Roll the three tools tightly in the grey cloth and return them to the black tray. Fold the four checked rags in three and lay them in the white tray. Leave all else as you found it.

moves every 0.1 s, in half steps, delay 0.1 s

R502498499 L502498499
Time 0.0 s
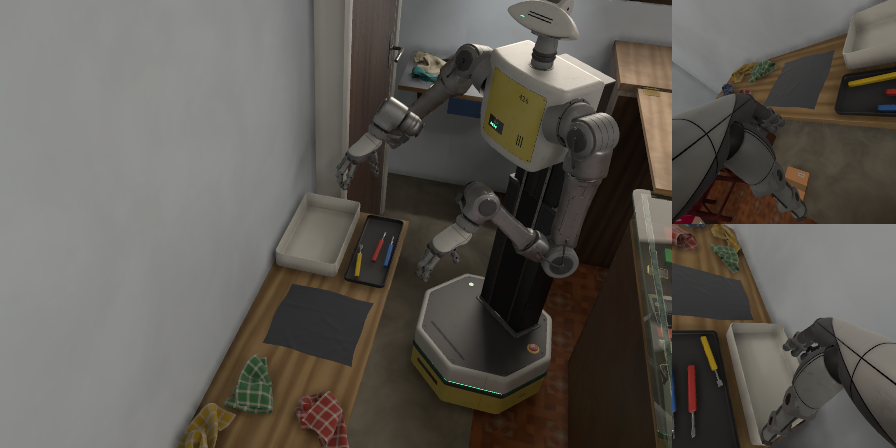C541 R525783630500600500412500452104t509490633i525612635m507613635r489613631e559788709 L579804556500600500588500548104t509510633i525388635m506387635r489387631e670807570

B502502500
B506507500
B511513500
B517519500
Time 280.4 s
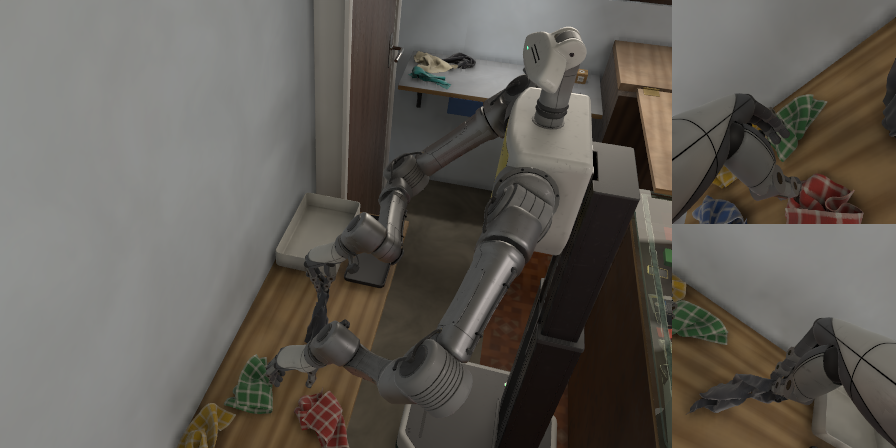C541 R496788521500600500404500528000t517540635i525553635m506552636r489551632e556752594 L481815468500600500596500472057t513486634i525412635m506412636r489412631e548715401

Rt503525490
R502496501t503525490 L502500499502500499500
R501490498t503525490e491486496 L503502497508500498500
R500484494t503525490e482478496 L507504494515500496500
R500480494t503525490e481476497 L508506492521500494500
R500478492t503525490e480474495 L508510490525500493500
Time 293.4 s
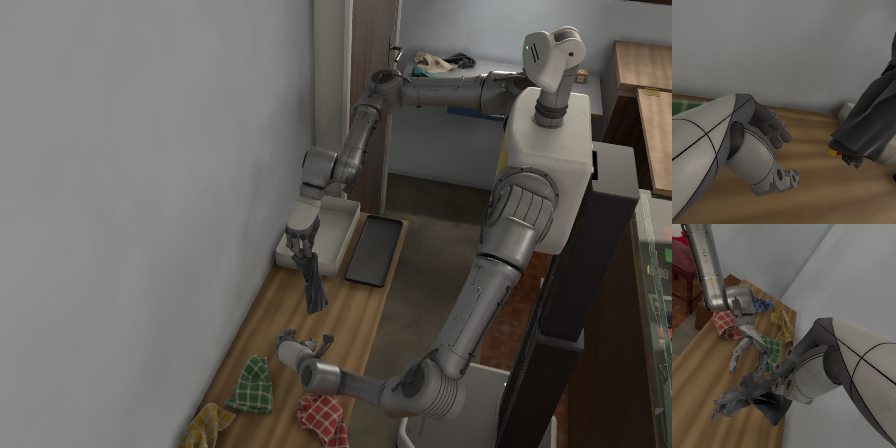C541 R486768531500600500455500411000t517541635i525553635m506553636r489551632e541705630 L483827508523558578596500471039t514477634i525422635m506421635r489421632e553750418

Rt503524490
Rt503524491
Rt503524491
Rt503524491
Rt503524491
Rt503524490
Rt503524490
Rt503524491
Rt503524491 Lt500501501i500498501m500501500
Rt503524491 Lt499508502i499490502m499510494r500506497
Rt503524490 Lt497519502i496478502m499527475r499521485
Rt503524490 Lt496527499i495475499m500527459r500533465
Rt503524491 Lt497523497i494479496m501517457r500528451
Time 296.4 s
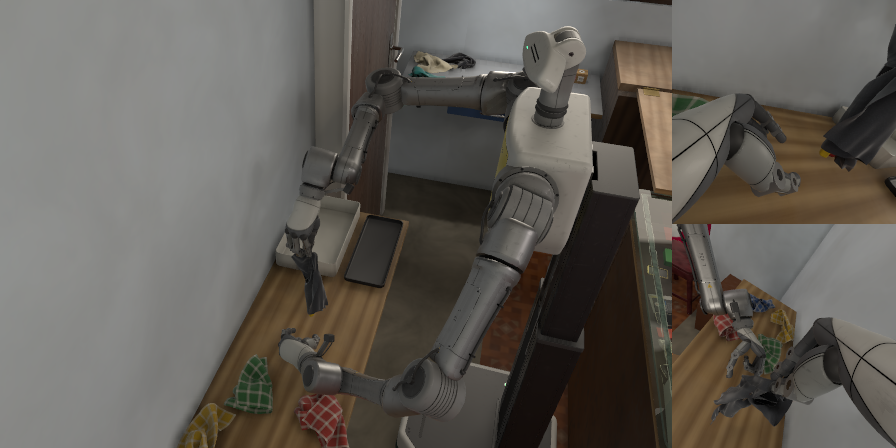C541 R486768531500600500455500411000t517541635i525553635m506553636r489551632e541705630 L484827512524553581596500472027t514479634i516418636m507453580r489457572e554753420

Rt503524491 L506498513504500499500t500499500i500505500
Rt503524491 L506498513t501498500
Rt503524491 L506498513502500499500t500498499i500506499
Rt503524491 L507498513t500500501i500501500
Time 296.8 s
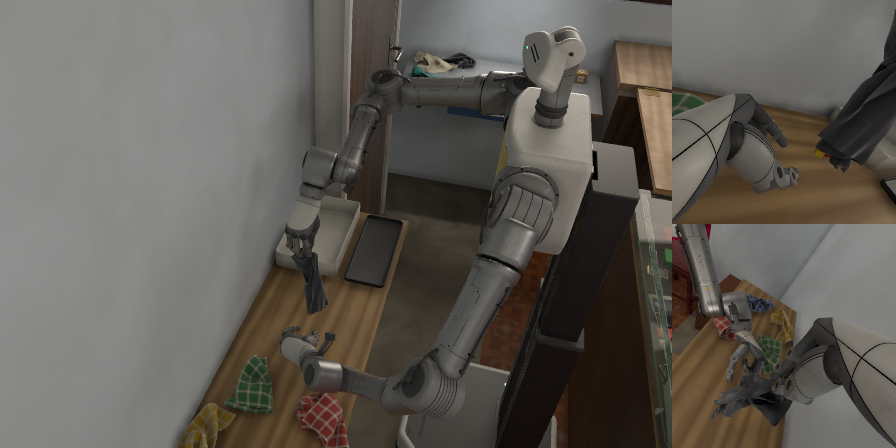C541 R486768531500600500455500411000t517541635i525553635m506553636r489551632e541705630 L485827514524551582596500472019t514474634i517426636m507453580r489457572e554754421

Rt503524490 L508500514502500499500t500499500i500501500
Rt503524490 L506498515i499498500
Rt503524491 L506498515
Rt503524491 L507498517
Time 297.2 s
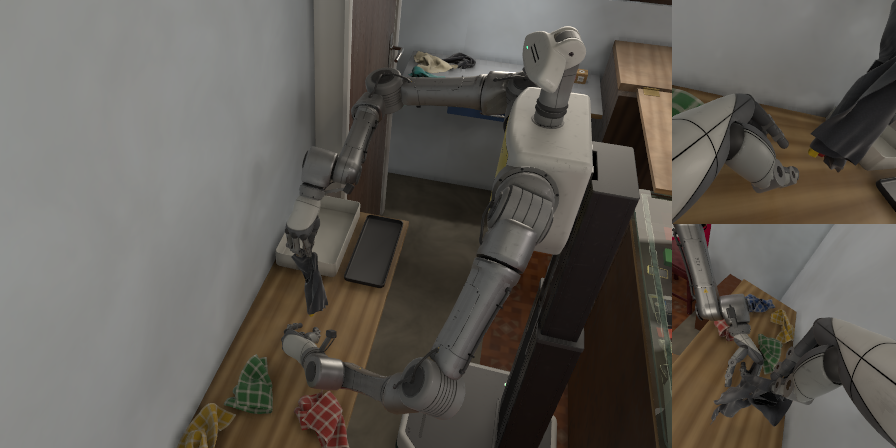C541 R486768531500600500455500411000t517541635i525553635m506553636r489551632e541705630 L486827517525550583596499472016t515473634i517427635m507453580r489457572e554756422

Rt503524491 L507498519
Rt503524491 L508496521
Rt503524490 L510496522
Rt503524490 L510496522
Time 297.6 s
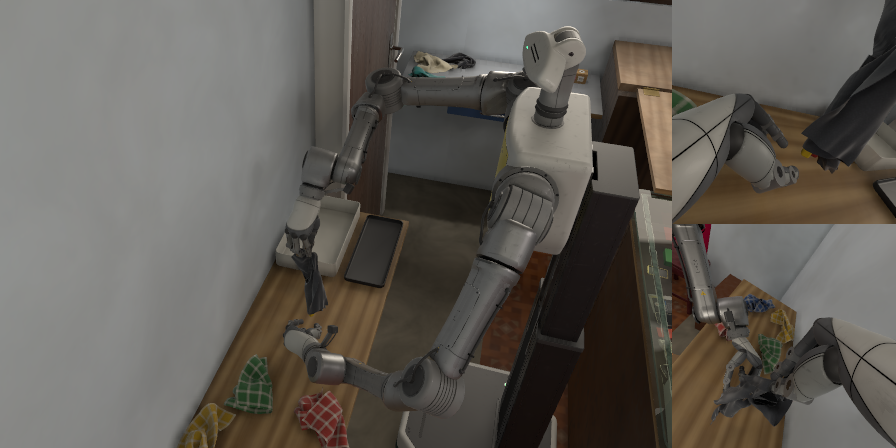C541 R486768531500600500455500411000t517541635i525553635m506553636r489551632e541705630 L487827521525550583596499472016t515472634i516426635m507453580r489457572e555757424

Rt503524490 L508498521
Rt503524491 L508498521
Rt503524491 L507496519
Rt503524491 L506498513
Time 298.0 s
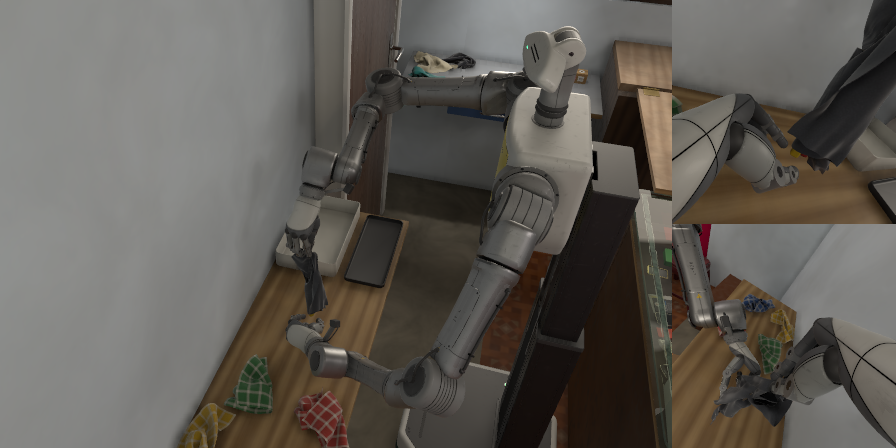C541 R486768531500600500455500411000t517541635i525553635m506553636r489551632e541705630 L488827525525550583596500472016t515472634i516426635m507453580r489457572e555759425

Rt503524491 L504498509
Rt503524490
Rt503524490
Rt503524490
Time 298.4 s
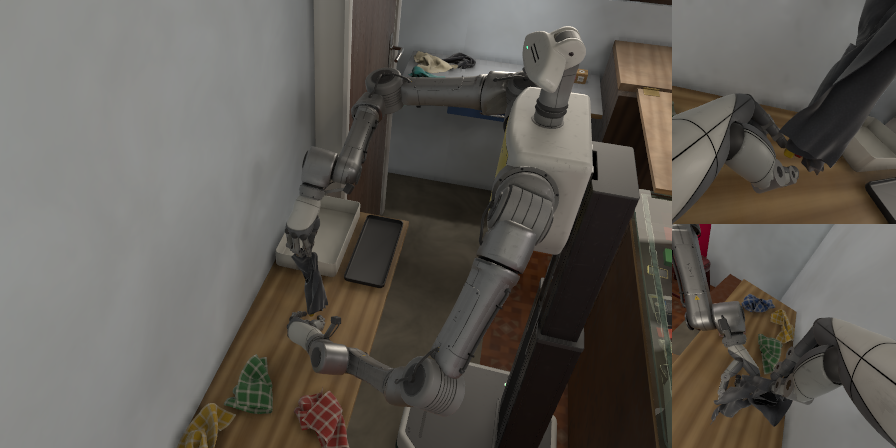C541 R486768531500600500455500411000t517541635i525553635m506552636r489551632e541705630 L489827527525550583596500472016t515472634i516426635m507453580r489457572e555760426

Rt503524491
Rt503524491 Lt500498500i500503500
Rt503524491 Lt500496500i500505500
Rt503524491 L502496501
Rt503524490 Lt500496500i500505500
Rt503524490 Lt501497500i501505500
Rt503524491 Lt501497500i501505500
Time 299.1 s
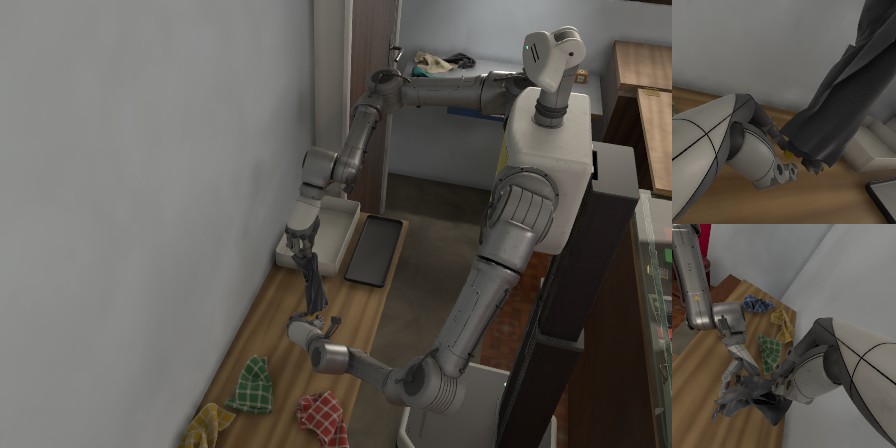C541 R486768531500600500455500411000t517541635i525553635m506553636r489551632e541705630 L489827527525550583596500472010t515468634i516431635m507453580r489457572e555760426

Rt503524491 Lt501497500i501505500
Rt503524491 Lt500497500i500505500
Rt503524490 Lt500496500i500505500
Rt503524490 Lt500501500i500502500
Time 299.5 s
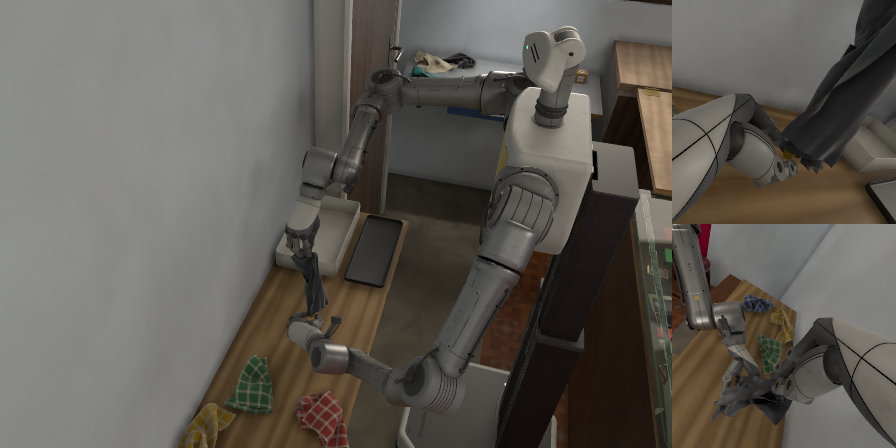C541 R486768531500600500455500411000t517541635i525553635m506553636r489551632e541705630 L489827527525550583596500472004t516465634i517437636m507453580r489457572e555760426

Rt503524491 Lt501491498i502509497m500500499r500500499
Rt503524491 Lt502482494i503518493m500500497r500500497
Rt503524491 Lt503475491i504523490m500500496
Rt503524490 Lt502477491r500500497
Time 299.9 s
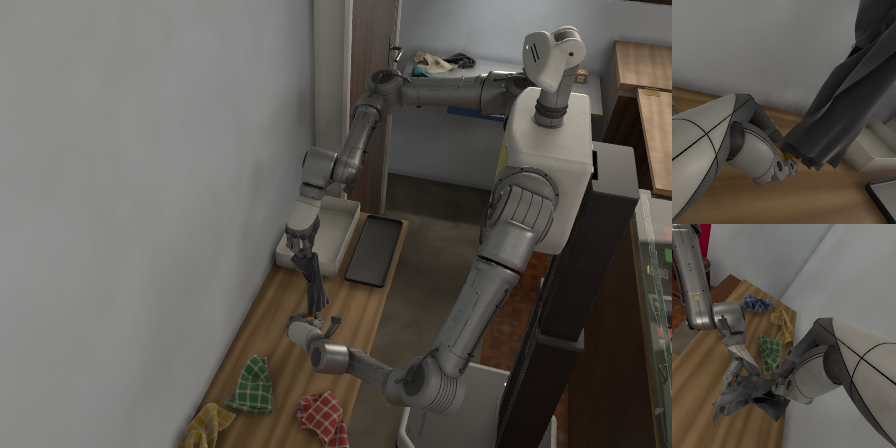C541 R486768531500600500455500411000t517541635i525553635m506553636r489551632e541705630 L489827527525550583596500472001t516464634i518440635m507453579r489457570e555760426

Rt503524490 Lt502477492m500500497r500500497
Rt503524491 L505496503t502477492m500500497r500500497
Rt503524491 Lt503477491m500500497r500499497
Rt503524491 L502496501t503477491i504522490m500500497r500499497
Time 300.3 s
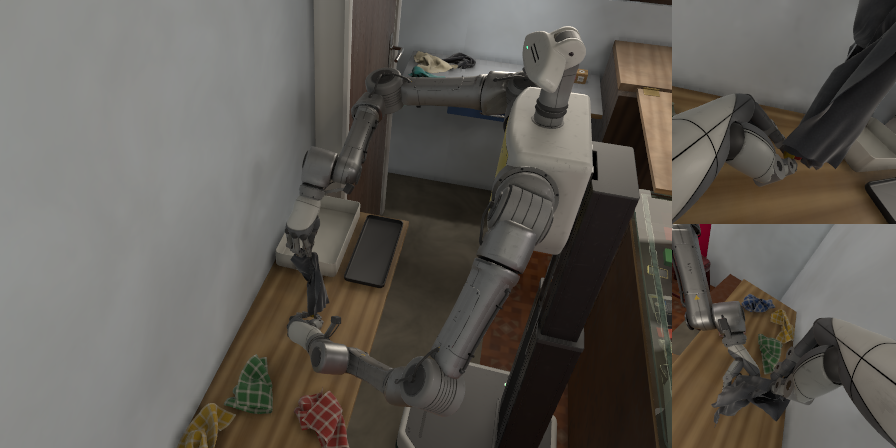C541 R486768531500600500455500411000t517541635i525553635m506553636r489551632e541705630 L489827528525550583596500472000t516463634i518441635m507453575r489456566e556760426

Rt503524490 Lt503477491m500500497r500499497
Rt503524490 L502496501t502477491m500500497r500499497
Rt503524490 L502496501t502477491m500500497
Rt503524491 Lt502477491m500499497r500499498
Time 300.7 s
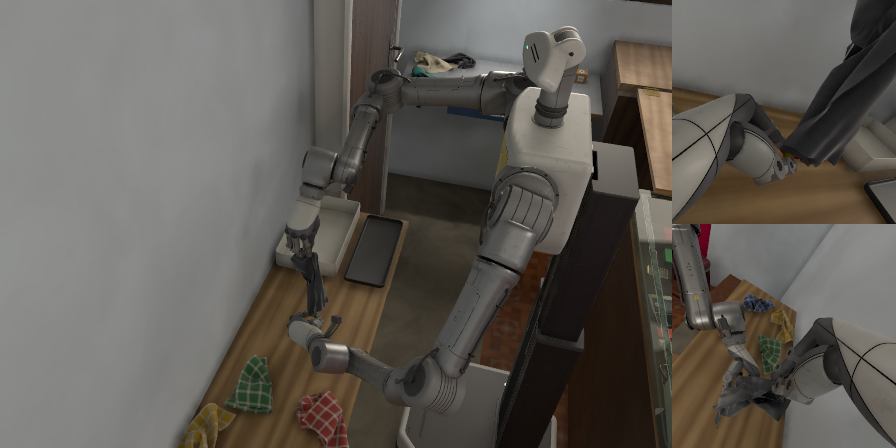C541 R486768531500600500455500411000t517541635i525553635m506553636r489551632e541705630 L489826528525550583596500472000t516463634i517441635m507453570r489455562e556760426

Rt503524491 Lt502477491r500499499
Rt503524491 Lt502477491r500499499
Rt503524491 Lt502477491
Rt503524490 Lt502477491
Rt503524490 Lt502477491
R503498505t503524490 L501500498499500502500t502477491
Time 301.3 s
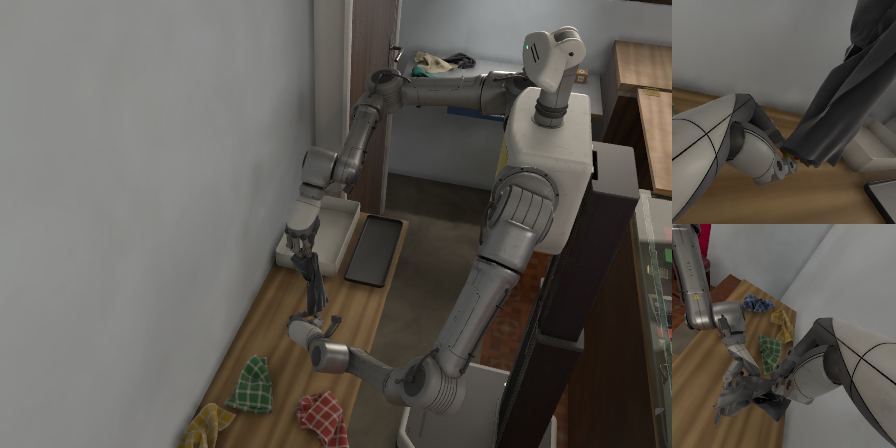C541 R486768531500600500455500411000t517541635i525553635m506553636r489551632e541705630 L489826528525550583596500472000t516463634i517441635m507452568r489453560e555760426

R504500509500502500500t503524491 L500502494497500503500t502477491
R507502511500504500500t503524491 L497502488492500502500t502477491
R510504514500506500500t503524491 L496504485488500503500t502477491
R510506516500506500500t503524491 L495504483488500503500t502477491
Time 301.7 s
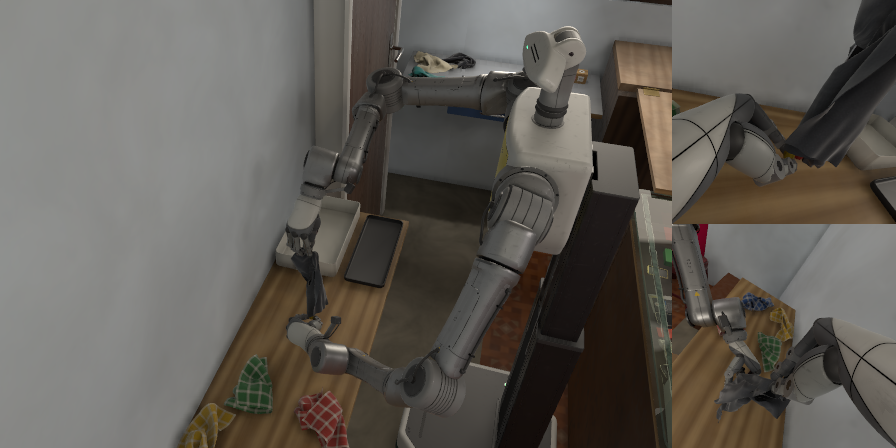C541 R487768533500600500453500412000t517541635i525553635m506553636r489551632e542706631 L488827525524554581596500472000t516463634i517441635m507452568r489453560e555759425

R511506518500506500500t503524490 L495506481488500503500t502477491
R509504518500506500500t503524490 L494506479486500504500t502477491
R509506520500506500500t503524490 L495504481486500504500t502477491
R511506520500506500500t503524491 L493502483488500503500t502477491
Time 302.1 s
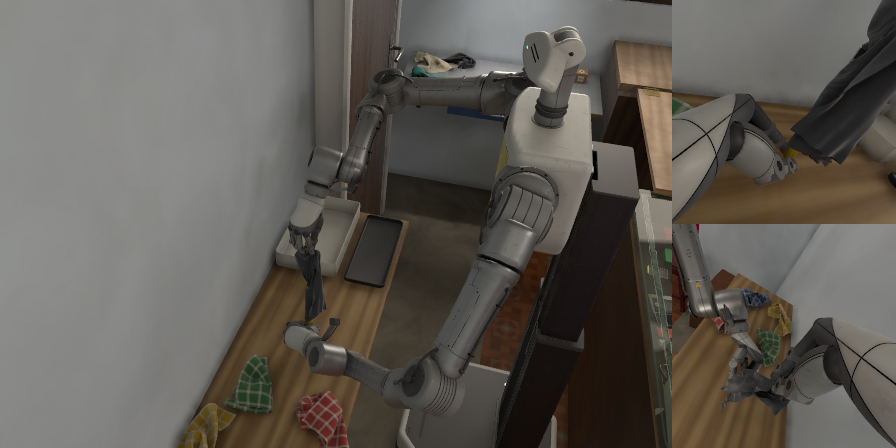C541 R488770536500600500449500414000t517541635i525553635m506553636r489551632e544708635 L486829521522562575596500472000t516463634i517441635m507452568r489453560e554756423

R511506520500506500500t503524491 L494502485489500505500t502477491
R511506520500506500500t503524491 L494502485487500506500t502477491
R512508522500506500500t503524490 L494502485486500504500t502477491
R512508524500506500500t503524490 L494502485486500504500t502477491
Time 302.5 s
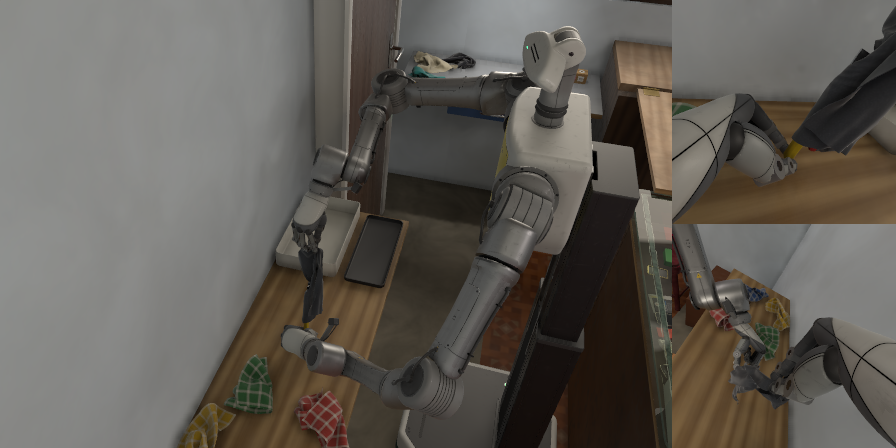C541 R490772541500600500445500416000t517541635i525553635m506553636r489551632e546710638 L484831517520569569596500472000t516463634i517441635m507452568r489453560e553754422

R512508524500504500500t503524490 L494502485486500504500t502477491
R510508522500504500500t503524491 L494500485486500504500t502477491
R509508520500504500500t503524491 L495500489488500503500t502477491
R508504516500504500500t503524491 L496500493492500502500t502477491
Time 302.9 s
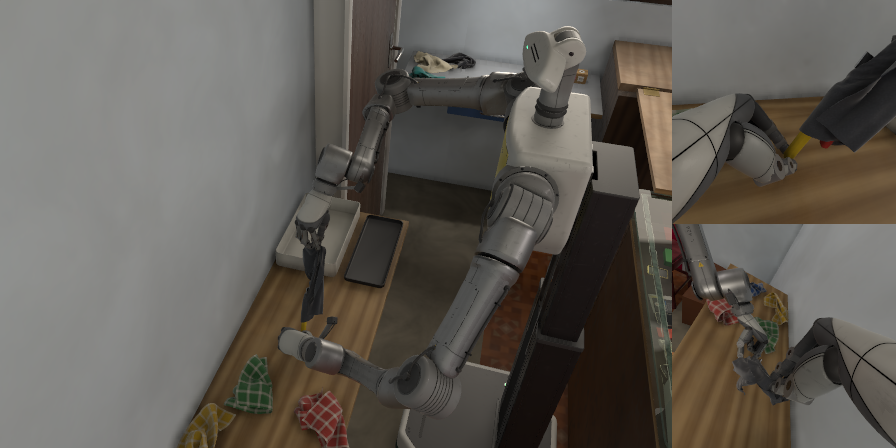C541 R492774545500600500442500418000t517540635i525553635m506553636r489551632e549712643 L482832513518576562596500472001t516463634i517441635m507452568r489453560e551752420

R507504513t503524491 L498500494494500502500t502477491
R506502509500502500500t503524490 L501498496t502477491
Rt503524490 L502498499498500501500t502477491
Rt503524490 Lt502477491
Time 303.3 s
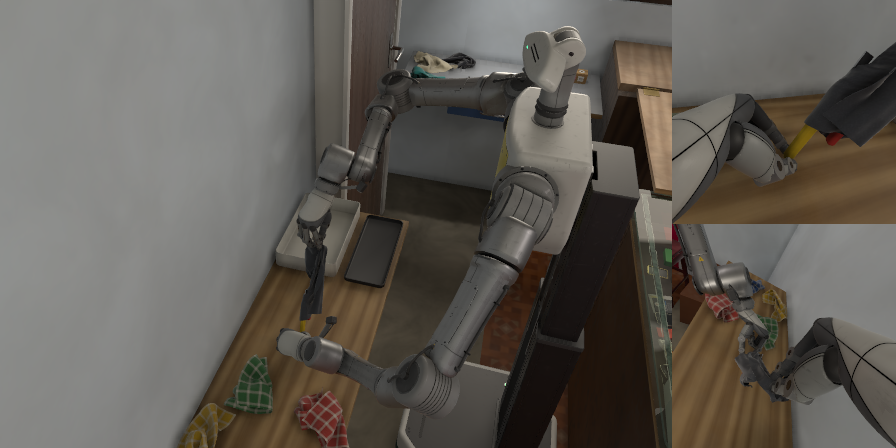C541 R493775548500600500440500420000t517541635i525553635m506553636r489551632e551714645 L481832512518578559596500472001t516463634i517441635m507452568r489453560e550750420

Rt503524491 Lt502477491
Rt503524491 Lt502477491
Rt503524491 Lt502477491
Rt503524490 Lt502477491
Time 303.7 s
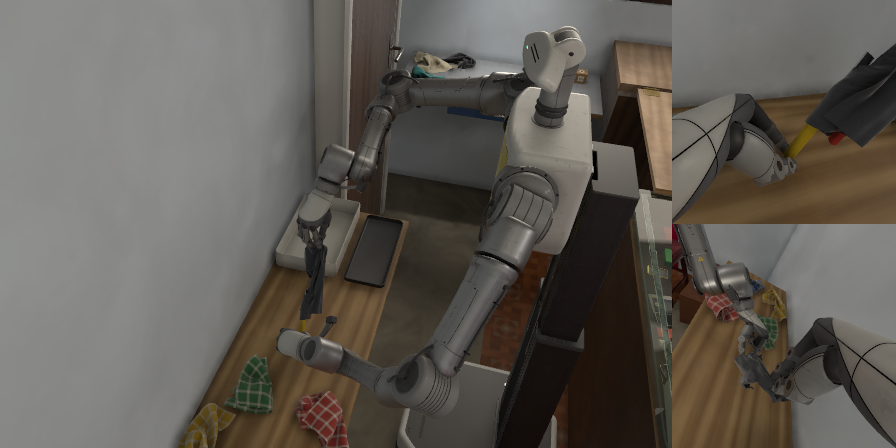C541 R493775548500600500440500420000t517540635i525553635m506553636r489551632e551714645 L481832512517579559596500472001t516463634i517441635m507452568r489453560e550750420

R505500505t503524490 L498498501498502501500t502477491
R509504510500502500500t503524490 L493498498496502501500t502477491
R510510514500504500500t503524491 L487498499493504504500t502477491
R510512516500506500500t503524491 L485498500491504504500t502477491
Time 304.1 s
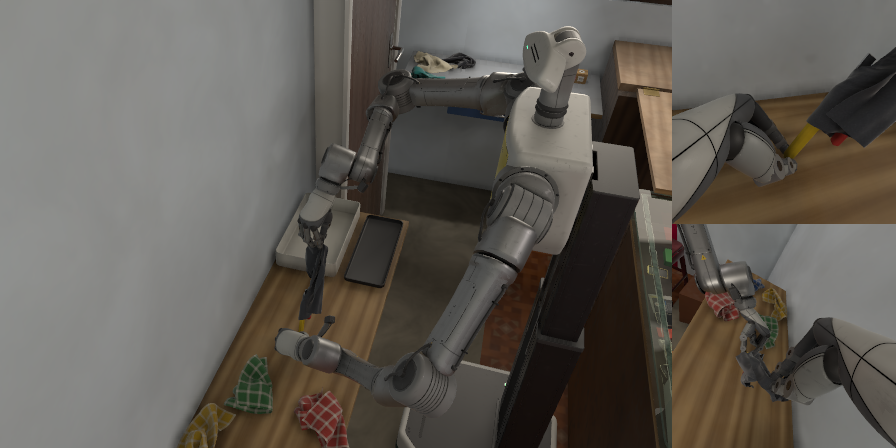C541 R494776549500600500440500420000t517540635i525553635m506553636r489551632e552714646 L480833511518580557596500471001t516463634i517441635m507452568r489453560e549749420

R511514520500508500500t503524491 L483498498490504503500t502477491
R513514519500508500500t503524491 L481498499490506503500t502477491
R514516521500506500500t503524490 L479500499488506503500t502477491
R514518521500506500500t503524490 L479500497488506503500t502477491
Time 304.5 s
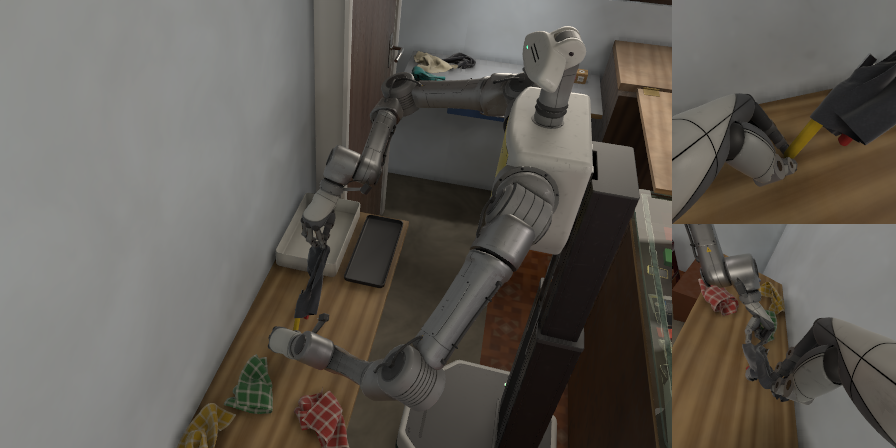C541 R496780552501600500435500424000t517541635i525553635m506553636r489551632e555718648 L476833511518584551594500467001t516463634i517441635m507452568r489453560e543746422

R514516521501508502500t503524490e516512514 L479498497489506505500t502477491
R514516523501508502500t503524491 L479498497489506505500t502477491
R514516521500506500500t503524491 L481498499489506505500t502477491
R513516519500506500500t503524491 L481498497489506505500t502477491
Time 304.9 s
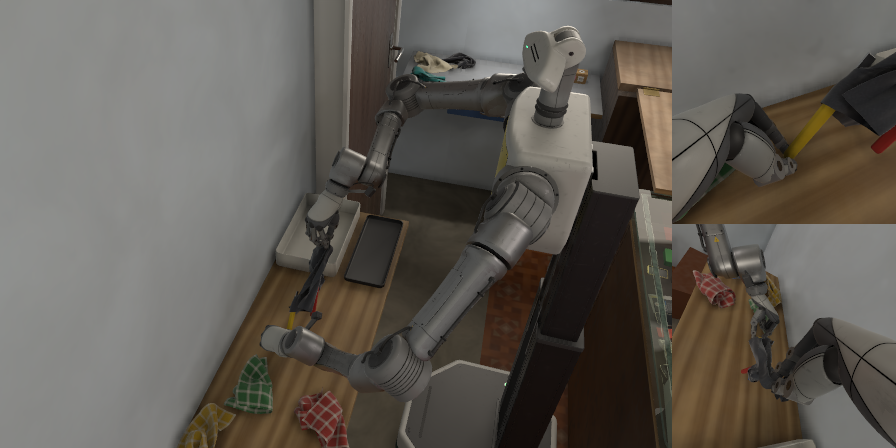C541 R498784557500600500431500427000t517540635i525553635m506553636r489551632e559721652 L470834510517589543593500463001t516463634i517441635m507452568r489453560e537742425

R513514517500506500500t503524491 L482498496490504503500t502477491
R510510516500506500500t503524490 L485498500492504502500t502477491
R509508512t503524490 L490498501493504504500t502477491
R506506509500502500500t503524490 L494498500t502477491
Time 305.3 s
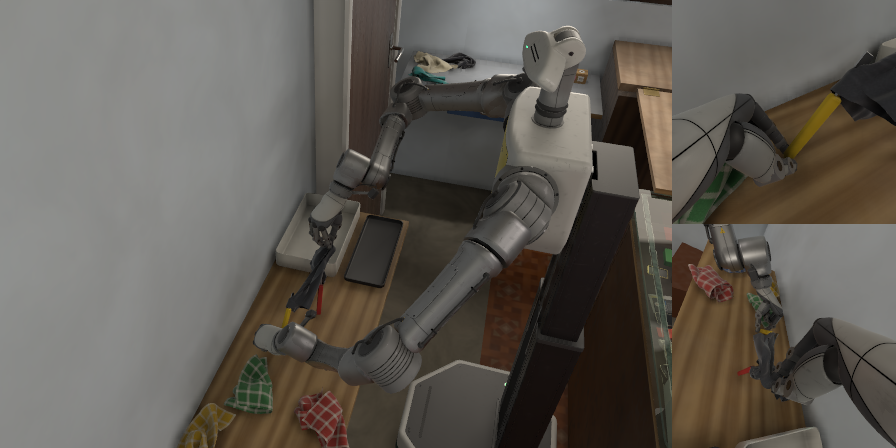C541 R500787560500600500428500430000t517540635i525553635m506553636r489551632e563725654 L466834509516592536591500459001t516463634i517441635m507452568r489453560e532739427

R505502505500502500500t503524491 L498498501t502477491
Rt503524491 Lt502477491
Rt503524491 Lt502477491
Rt503524491 L502498501498500501500t502477491
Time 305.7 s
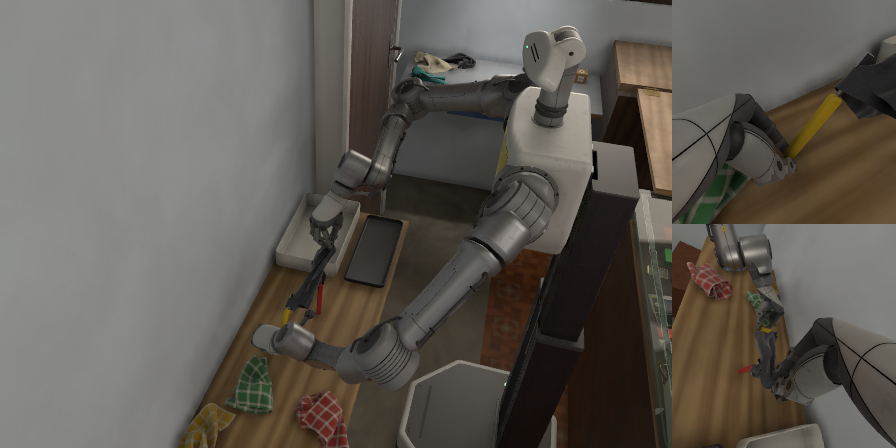C541 R500788561500600500427500431000t517540635i525553635m506553636r489551632e564725655 L465834509515593535591500459001t516463634i517441635m507452568r489453560e531738428

Rt503524490 Lt502477491
Rt503524490 Lt502477491
Rt503524490 Lt502477491
Rt503524491 Lt502477491
Rt503524491 Lt502477491
Rt503524491 Lt502477491
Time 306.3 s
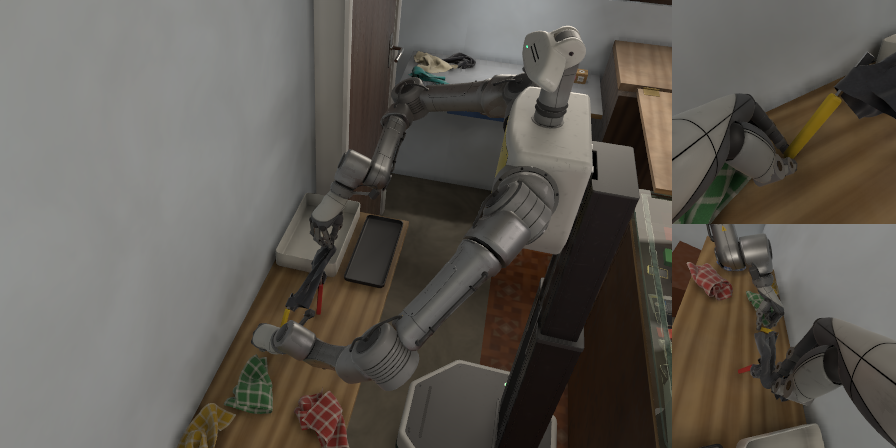C541 R500788561500600500427500431000t517540635i525553635m506553636r489551632e564725655 L465834509515593534591500459001t516463634i517441635m507452568r489453560e530738428

Rt503524491 Lt502477491
Rt503524490 Lt502477491
Rt503524490 Lt502477491
Rt503524491 Lt502477491
Rt503524491 Lt502477491
Rt503524491 Lt502477491
Rt503524490 Lt502477491
Rt503524490 Lt502477491
Rt503524491 Lt502477491
Rt503524491 Lt502477491
Rt503524491 Lt502477491
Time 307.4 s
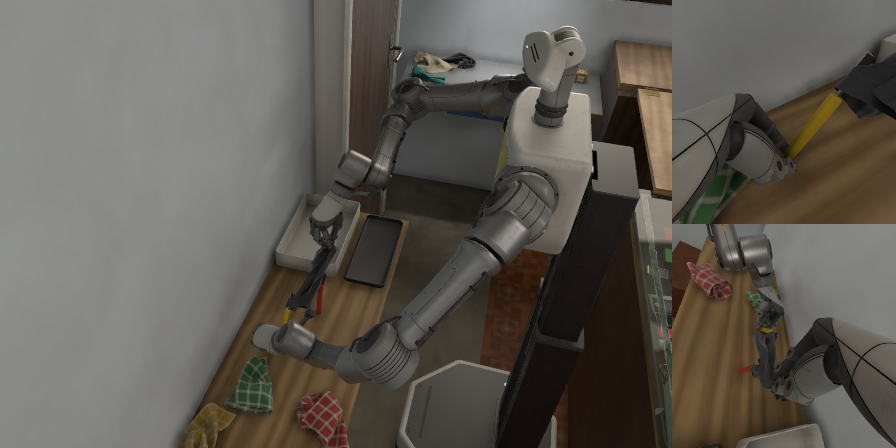C541 R500788561500600500427500431000t517540635i525553635m506553636r489551632e564725654 L465834509515593534591500459001t516463634i517441635m507452568r489453560e530738428

Rt503524490 Lt502477491
Rt503524490 Lt502477491
Rt503524491 Lt502477491
Rt503524491 Lt502477491
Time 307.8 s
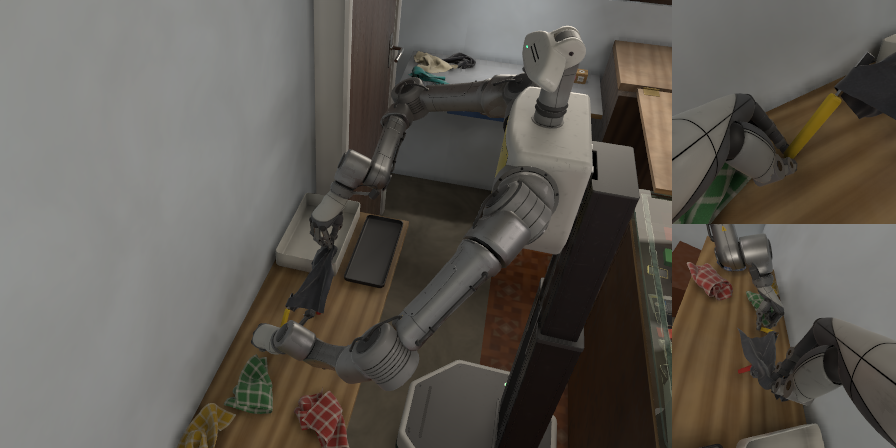C541 R500788561500600500427500431000t517540635i525553635m506553636r489551632e564725654 L465834509515593534591500459001t516463634i517441635m507452568r489453560e530738428

Rt503524491 Lt502477491
Rt503524490 Lt502477491
Rt503524490 Lt502477491
Rt503524490 Lt502477491
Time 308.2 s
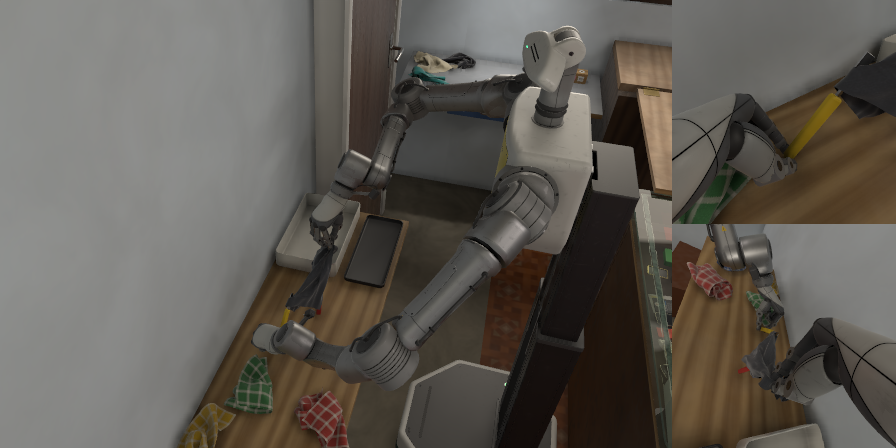C541 R500788561500600500427500431000t517540635i525553635m506553636r489551632e564725654 L465834509515593534591500459001t516463634i517441635m507452568r489453560e530738428

Rt503524491 Lt502477491
Rt503524491 Lt502477491
Rt503524491 Lt502477491
Rt503524491 Lt502477491
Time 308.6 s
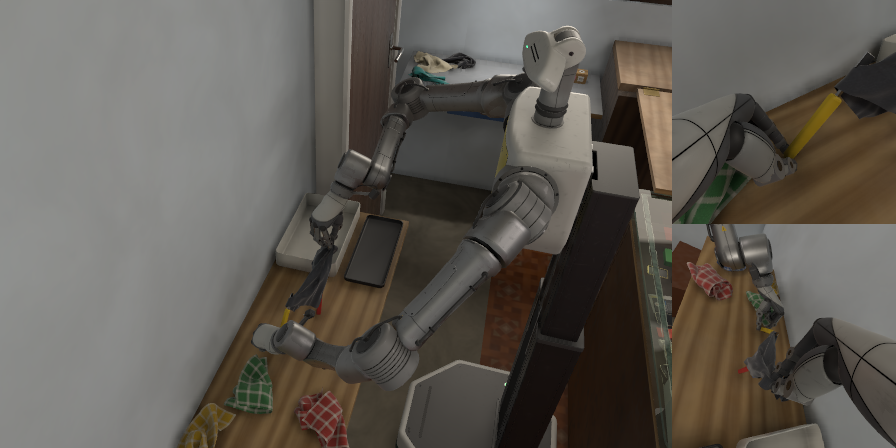C541 R500788561500600500427500431000t517540635i525553635m506553636r489551632e564725654 L465834509515593534591500459001t516463634i517441635m507452568r489453560e530738428

Rt503524490 Lt502477491
Rt503524490 Lt502477491
Rt503524490 Lt502477491
Rt503524491 Lt502477491
Rt503524491 Lt502477491
Rt503524491 Lt502477491
Rt503524491 Lt502477491
Rt503524490 Lt502477491
Rt503524490 Lt502477491
Rt503524490 Lt502477491
Rt503524491 Lt502477491
Rt503524491 Lt502477491
Rt503524491 Lt502477491
Rt503524491 Lt502477491
Rt503524490 Lt502477491
Rt503524490 Lt502477491
Rt503524490 Lt502477491
Rt503524491 Lt502477491
Rt503524491 Lt502477491
Rt503524491 Lt502477491
Rt503524491 Lt502477491
Rt503524490 Lt502477491
Rt503524490 Lt502477491
Rt503524490 Lt502477491
Rt503524491 Lt502477491
Rt503524491 Lt502477491
Rt503524491 Lt502477491
Rt503524491 Lt502477491
Rt503524490 Lt502477491
Rt503524490 Lt502477491
Rt503524490 Lt502477491
Rt503524491 Lt502477491
Rt503524491 Lt502477491
Rt503524491 Lt502477491
Rt503524491 Lt502477491
Rt503524490 Lt502477491
Rt503524490 Lt502477491
Rt503524490 Lt502477491
Rt503524491 Lt502477491
Rt503524491 Lt502477491
Rt503524491 Lt502477491
Rt503524490 Lt502477491
Rt503524490 Lt502477491
Rt503524490 Lt502477491
Rt503524491 Lt502477491
Rt503524491 Lt502477491
Rt503524491 Lt502477491
R503500503t503524491 L502496499t503477491
R504500507t503524490 L499496498t503477491
R507500511t503524490 L499498496t503477491
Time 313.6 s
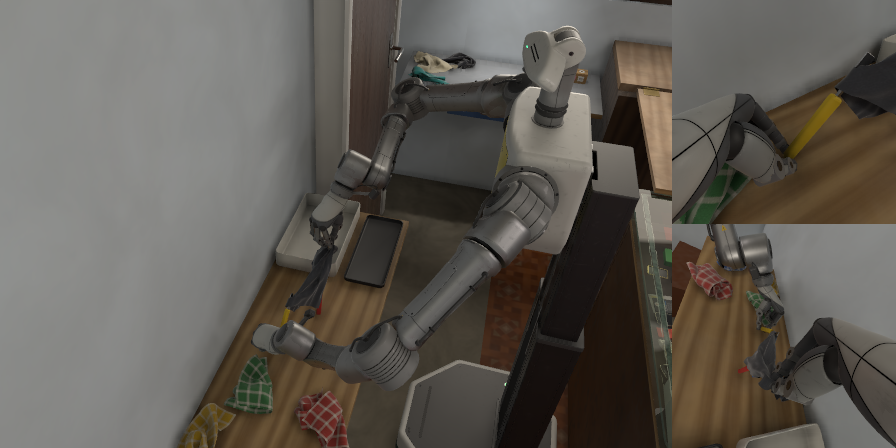C541 R500788561500600500428500431000t517540635i525553635m506553636r489551632e564725655 L465834508515593534591500459001t516463634i517441635m507452568r489453560e530738428

R507500511t503524490 L498498494t503477491
R506500513t503524491 L496498493t503477491
R506500513t503524491 L496498493t503477491
R506500513t503524491 L496498493t503477491
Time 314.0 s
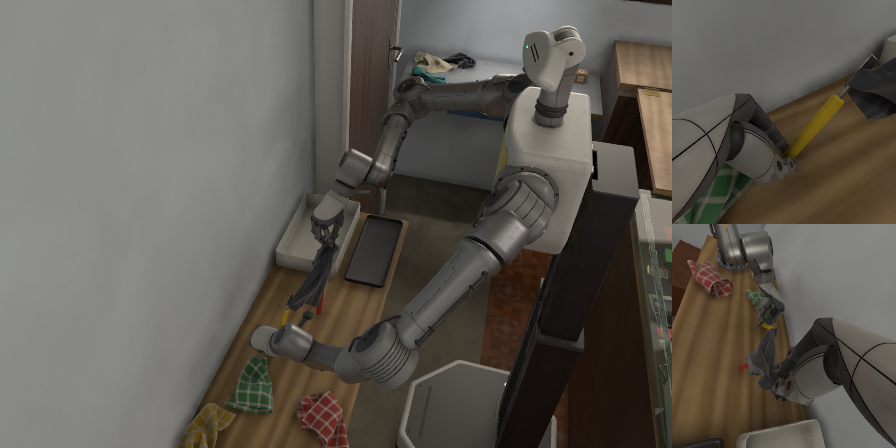C541 R501788564500600500427500431000t517540635i525553635m506553636r489551632e565725656 L464834507515593534591500459001t516463634i517441635m507452568r489453560e530737428

R507500513t503524491 L496498493t503477491
R507500513t503524490 L497498495t503477491
R505500511t503524490 L498496494t503477491
R504500509t503524490 L499496496t503477491
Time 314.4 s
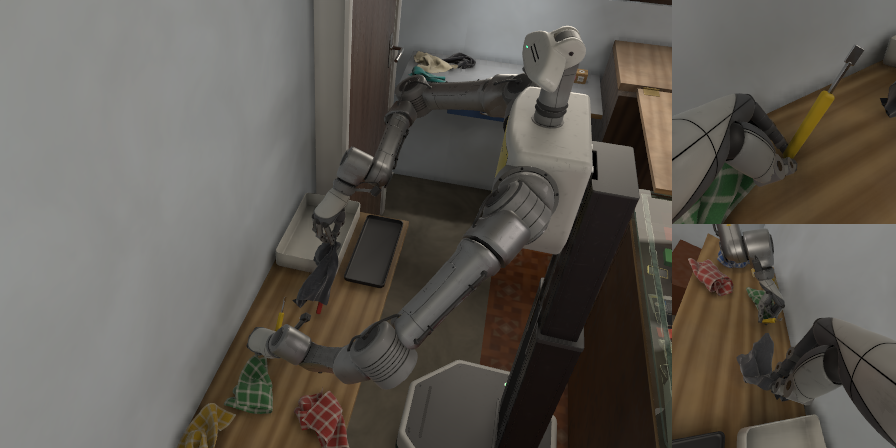C541 R502789566500600500427500431000t517540635i525553635m506553636r489551632e567725658 L463834505515593534591500459000t516463634i517441635m507452568r489453560e529737428

Rt503524491 Lt503477491
R503498503t503524491 Lt503477491
Rt503524491 Lt503477491
Rt503524490 Lt503477491
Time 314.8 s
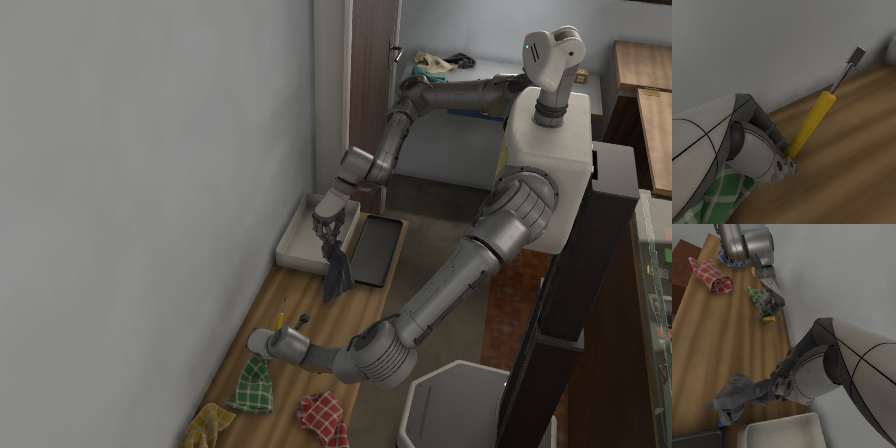C541 R502789567500600500427500431000t517540635i525553635m506553636r489551632e567725659 L462834505515593534591500459000t516463634i517441635m507452568r489453560e529736428

Rt503524490 Lt503477491
Rt503524491 Lt503477491
Rt503524491 Lt503477491
Rt503524491 Lt503477491
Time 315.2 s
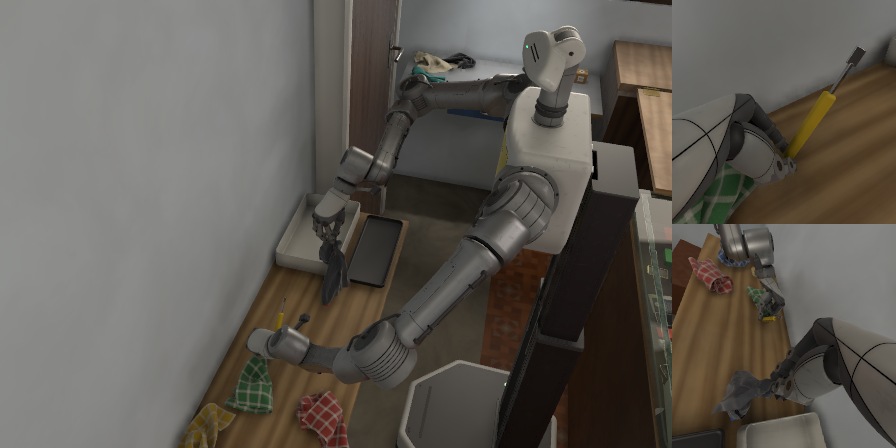C541 R502789567500600500427500431000t517540635i525553635m506553636r489551632e567725659 L462834505515593534591500459000t516463634i517441635m507452568r489453560e529736428

Rt503524490 L502498499t503477491
Rt503524490 Lt503477491
Rt503524490 Lt503477491
Rt503524491 Lt503477491
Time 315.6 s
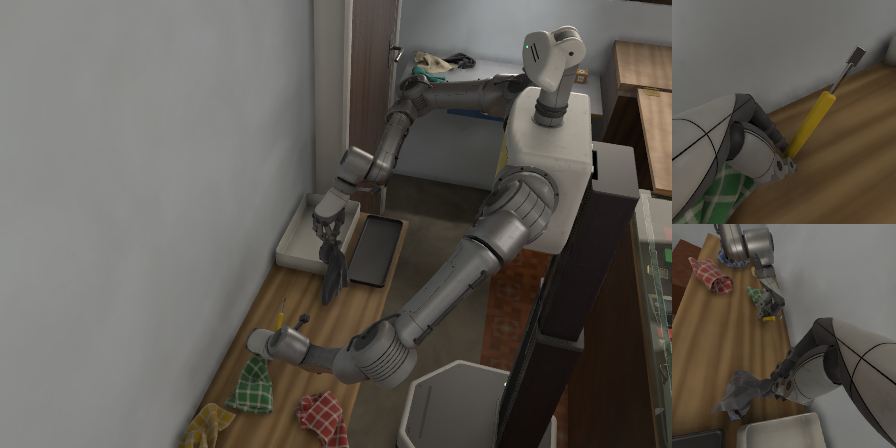C541 R502789567500600500428500431000t517540635i525553635m506553636r489551632e567725659 L462834505515593534591500459000t516463634i517441635m507452568r489453560e529736428

Rt503524491 Lt503477491
Rt503524491 Lt503477491
Rt503524491 Lt503477491
Rt503524490 Lt503477491
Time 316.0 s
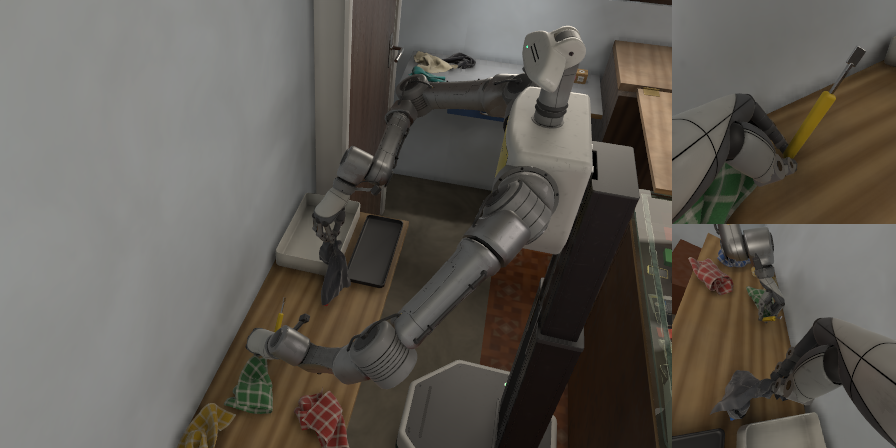C541 R502789567500600500428500431000t517540635i525553635m506553636r489551632e567725659 L462834505515593534591500459000t516463634i517441635m507452568r489453560e529736428

Rt503524490 Lt503477491
Rt503524490 Lt503477491
Rt503524491 Lt503477491
Rt503524491 L501496504496500501500t503477491
Rt503524491 L500494506489498505500t503477491
